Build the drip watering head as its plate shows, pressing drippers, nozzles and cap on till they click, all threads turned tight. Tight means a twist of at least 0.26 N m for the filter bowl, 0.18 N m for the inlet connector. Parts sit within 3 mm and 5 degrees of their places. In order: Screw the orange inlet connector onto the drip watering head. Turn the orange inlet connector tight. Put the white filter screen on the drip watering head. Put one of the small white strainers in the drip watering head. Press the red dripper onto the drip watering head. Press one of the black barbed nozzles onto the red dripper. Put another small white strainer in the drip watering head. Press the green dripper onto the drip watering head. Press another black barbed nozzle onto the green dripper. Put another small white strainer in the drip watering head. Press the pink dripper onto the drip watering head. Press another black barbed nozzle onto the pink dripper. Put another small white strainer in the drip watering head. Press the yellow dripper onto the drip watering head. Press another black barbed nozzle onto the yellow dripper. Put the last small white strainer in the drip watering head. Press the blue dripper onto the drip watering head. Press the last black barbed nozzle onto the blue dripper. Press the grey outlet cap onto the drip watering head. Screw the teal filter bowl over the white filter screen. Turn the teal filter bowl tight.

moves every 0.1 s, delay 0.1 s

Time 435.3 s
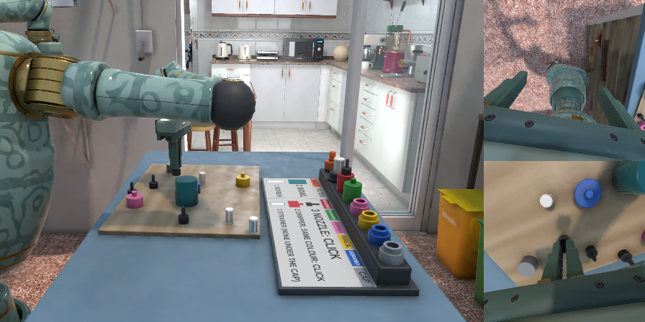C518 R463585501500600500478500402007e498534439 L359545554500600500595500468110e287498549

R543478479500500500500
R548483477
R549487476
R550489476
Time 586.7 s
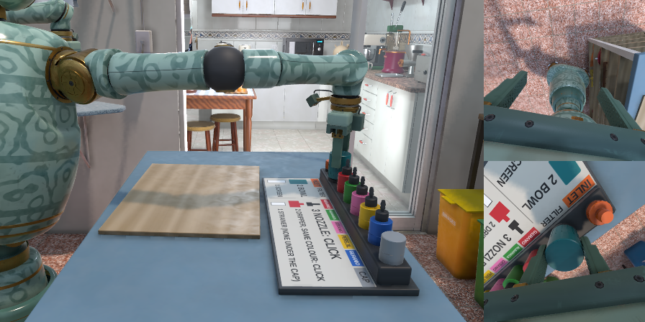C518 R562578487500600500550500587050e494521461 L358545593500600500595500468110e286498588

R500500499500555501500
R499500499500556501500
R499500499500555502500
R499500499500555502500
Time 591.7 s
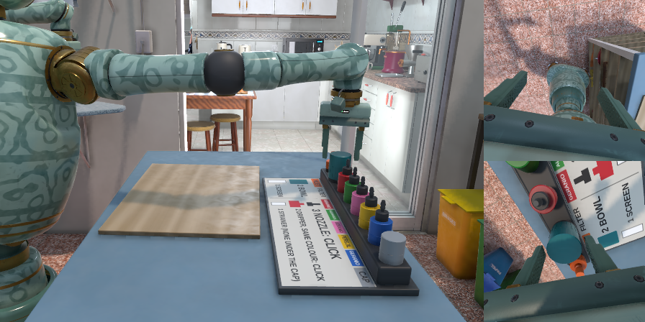C518 R562573487500600501402500519062e494522461 L358545593500600500595500468110e286497588

R489477500e495487489
R486485498e494487484
R486488497e493485484
R484488498
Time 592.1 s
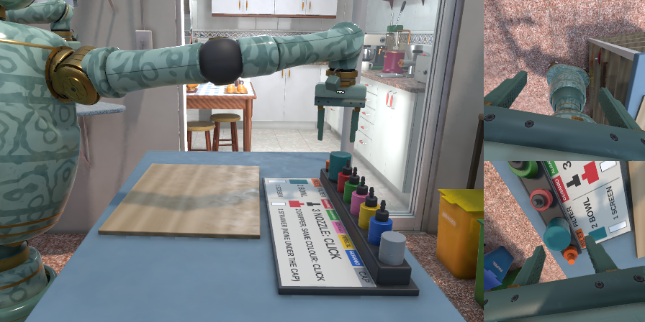C518 R558563487500600501402500519062e492516457 L358545593500600500595500468110e286497588

R473490499
R462493498
R459496496
R464498496500500501500
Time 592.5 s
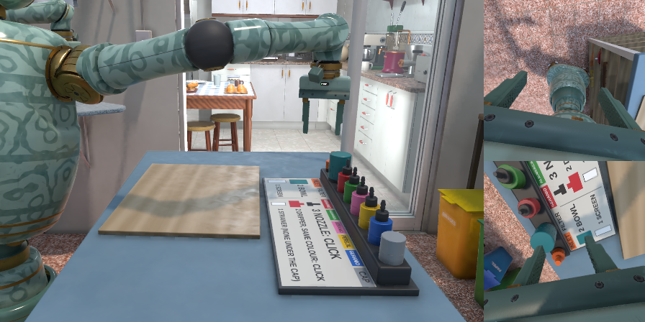C518 R547559487501600501402501519062e487508446 L358545593500600500595500468110e286497588

R473499498
R482498500
R490498500
hold
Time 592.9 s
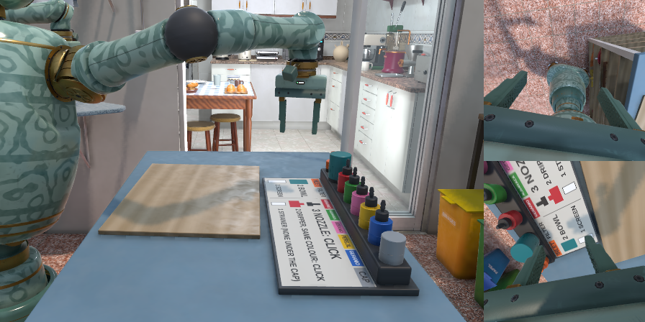C518 R535559486500600501402500519062e481504438 L358545593500600500595500468110e286497588

hold
hold
hold
hold
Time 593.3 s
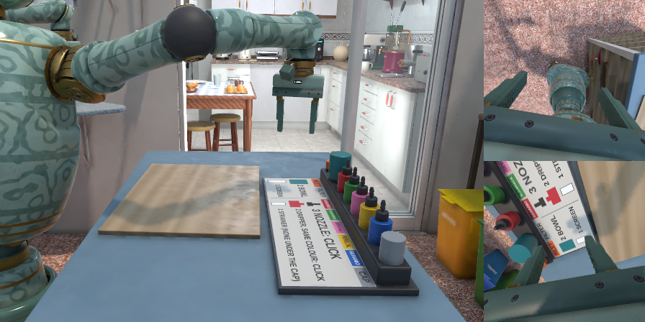C518 R535559486500600501402500519062e480504437 L358545593500600500595500468110e286497588

hold
hold
hold
hold
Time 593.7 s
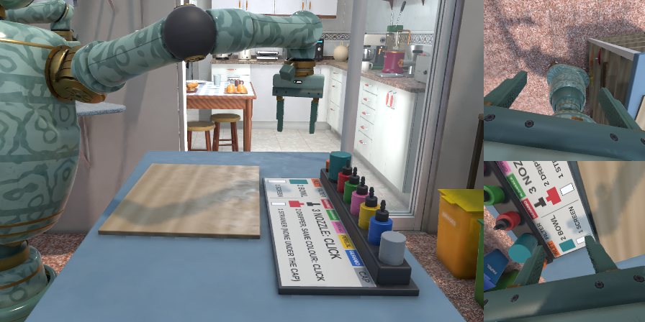C518 R535559486500600501402500519062e480504438 L358545593500600500595500468110e286497588

hold
hold
hold
hold
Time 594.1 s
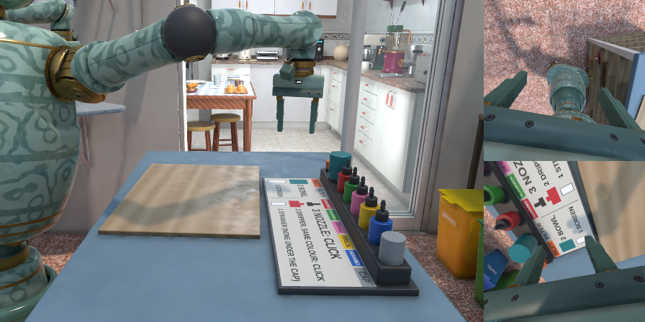C518 R535559486500600501402500519062e480504438 L358545593500600500595500468110e286497588

done
